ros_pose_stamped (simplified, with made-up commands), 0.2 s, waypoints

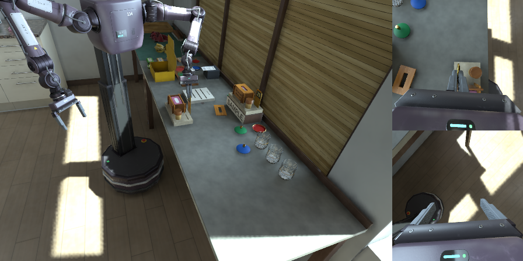R 300 -458 1004, 34 11 -93, 31 -95 0, 110. L 480 166 975, 37 -23 -90, -54 -84 0, 3. Base. Camera 1319 -783 1691, -50 61 -61, 75 66 6
right_pose: {position: {x: 0.2999, y: -0.4580, z: 1.0038}, orientation: {x: -0.971, y: -0.155, z: -0.181, w: 0.029}}
right_gripper: {position: 0.1100}
left_pose: {position: {x: 0.4801, y: 0.1657, z: 0.9750}, orientation: {x: 0.935, y: -0.273, z: 0.217, w: 0.062}}
left_gripper: {position: 0.0027}
base: {forward: 0.0000, left: 0.0000, turn_left: 0.000}

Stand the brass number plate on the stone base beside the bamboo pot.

right_pose: {position: {x: 0.2997, y: -0.4582, z: 1.0037}, orientation: {x: -0.971, y: -0.155, z: -0.181, w: 0.029}}
left_pose: {position: {x: 0.4734, y: 0.1543, z: 0.9594}, orientation: {x: 0.940, y: -0.252, z: 0.222, w: 0.061}}
left_gripper: {position: 0.0001}
base: {forward: -0.0001, left: 0.0000, turn_left: 0.000}
